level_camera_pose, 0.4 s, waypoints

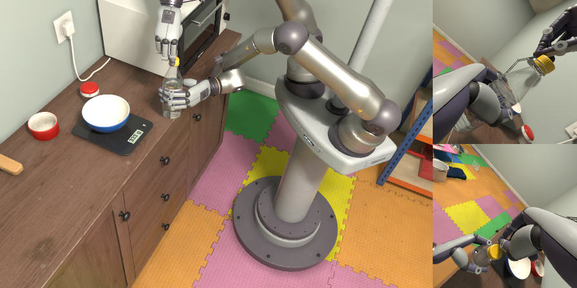R -70 741 987, -3 100 -1, -11 -1 -99, 0, tips 21 55 131, 23 62 138, 5 47 129, -11 28 71. L -93 863 996, -98 5 16, 17 7 98, 26, tips 14 -29 135, 24 -73 136, 5 -70 136, -14 -75 133. Camera 997, 7 75 66, 100 -9 0
R482685497497600499489499401000t500500500i500500500m500500500r500500500 L477716499402505516517507598026t500500500i500500500m500500500r500500500

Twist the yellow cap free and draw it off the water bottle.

R483686497499600500535500406000t495493506i499494499m500509509r500503518 L477715499402505517517506598011t508477494i500509498m500506499r500506498
